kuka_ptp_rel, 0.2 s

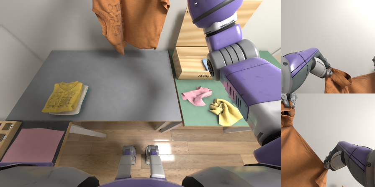R joints 86 15 -31 82 18 -67 24, 720 -96 452, 57 8 -82, 81 11 57, 0, tips 15 40 125, 22 52 126, 5 50 125, -13 47 122. L joints 113 37 -62 65 82 -42 18, 722 152 547, 46 -49 -74, -81 11 -58, 0, tips 15 -38 125, 21 -51 126, 6 -48 126, -12 -47 122. Torso joints 480. Base. Head 0 62. Camera 125 0 571, 47 0 -88, 0 -100 0

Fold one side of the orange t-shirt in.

L: GRIP(0.5)
